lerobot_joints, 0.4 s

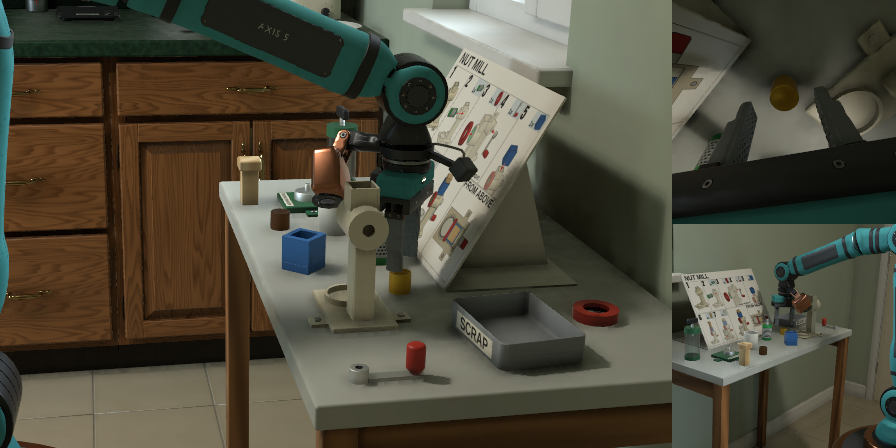R joints -13 1 112 0 67 -150, 627 131 52, 0 0 -100, -29 -96 0, 56. Camera 624 -1289 541, -6 95 -30, 100 7 3
{"j1.pos": -13.0, "j2.pos": 1.1, "j3.pos": 112.2, "j4.pos": 0.0, "j5.pos": 66.6, "j6.pos": -150.1, "grip.pos": 51}

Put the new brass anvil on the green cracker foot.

{"j1.pos": -13.2, "j2.pos": 1.7, "j3.pos": 113.6, "j4.pos": 0.0, "j5.pos": 64.7, "j6.pos": -149.9, "grip.pos": 44}
